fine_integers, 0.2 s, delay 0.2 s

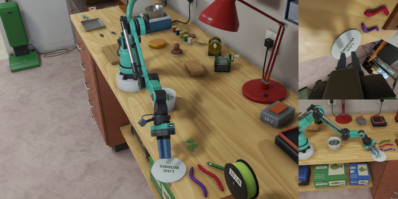R 191 -485 920, 13 -62 -77, 72 -47 50, 14. Camera 303 -1251 1632, -16 82 -55, 99 14 -7
19072,-48540,91998,22395,10345,-1927,1432

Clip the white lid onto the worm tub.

16046,-46716,90826,20169,9240,-2497,3900
